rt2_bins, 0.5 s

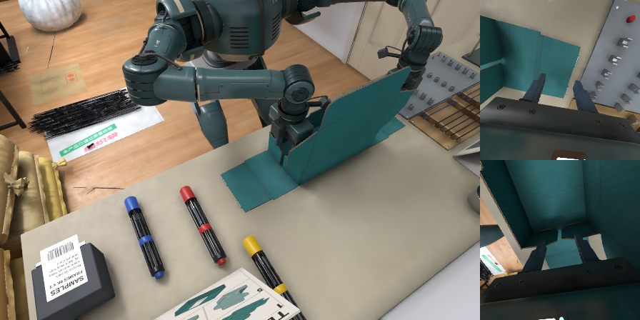R 461 -115 88, 0 1 -100, 100 2 0, 56. L 451 295 55, 1 -6 -100, -2 100 -6, 54. Base. Camera 819 -449 666, -53 29 -80, 50 87 -1

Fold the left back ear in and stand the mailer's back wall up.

0 128 128 128 128 128 128 121 128 133 107 128 130 128 129 128 128 128
